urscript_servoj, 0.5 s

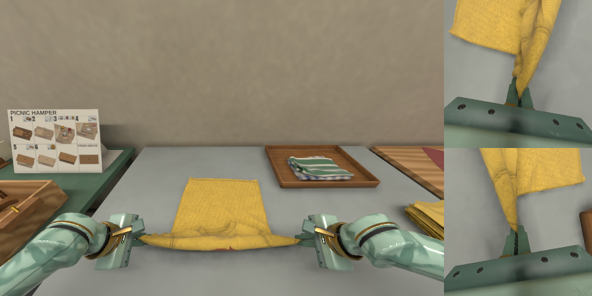R joints 47 74 -60 141 68 -73 -1, 398 -234 832, 39 26 -88, 92 -6 39, 3. L joints 13 52 -18 141 77 -99 -9, 399 224 835, 39 -28 -88, -92 -6 -39, 3. Torso joints 254. Base. Head 0 34. Camera 190 0 1307, 83 0 -56, 0 -100 0
servoj([0.8192, 1.2850, -1.0500, 2.4526, 1.1945, -1.2782, -0.0149]) # right
rq_move(247) # right
servoj([0.2350, 0.9047, -0.3105, 2.4540, 1.3472, -1.7328, -0.1650]) # left
rq_move(249) # left
set_torso([0.254])
set_base([0.000, 0.000, 0.0000])
set_head([-0.0005, 0.6001])

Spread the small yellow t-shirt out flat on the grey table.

servoj([0.7998, 1.2858, -1.0625, 2.4603, 1.1678, -1.2811, -0.0019]) # right
rq_move(251) # right
servoj([0.2098, 0.9030, -0.3102, 2.4598, 1.3369, -1.7347, -0.1643]) # left
rq_move(252) # left
set_base([0.000, 0.000, 0.0001])
